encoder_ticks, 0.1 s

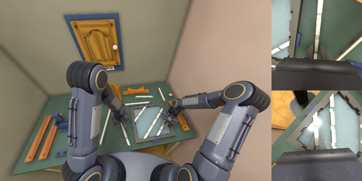R joints 14 48 9 106 -15 42 35, 388 -161 39, -27 30 -92, 47 87 15, 13. L joints -29 45 -24 124 -11 17 51, 360 146 49, 0 1 -100, -49 87 0, 23. Torso joints 576. Base. Camera 52 8 769, 67 7 -74, 11 -99 0
2203,2591,2149,3257,1873,2531,2449,13,1723,2559,1773,3463,1923,2244,2623,23,576,0,0,2048

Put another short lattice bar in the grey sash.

2207,2591,2147,3259,1871,2529,2446,0,1723,2559,1773,3462,1923,2244,2623,23,576,0,0,2048
